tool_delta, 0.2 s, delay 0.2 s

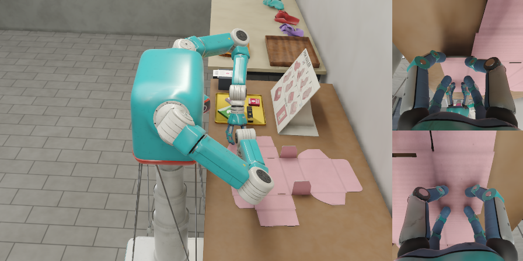R 212 1158 1345, 2 100 0, -74 1 68, 41, tips 0 -29 124, 25 0 123, 0 25 123, -27 0 124. L 204 1115 1556, 1 91 -41, 69 29 67, 36, tips 0 25 123, 34 0 125, 0 -25 123, -25 0 123. Base. Camera 1174, 1 56 83, 100 -2 0

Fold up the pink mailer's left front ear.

R502497511500501500527t500495502i521500504m500521504r490500503 L479478494512489500495t500496498i485500495m500507497r508500497 B500500500
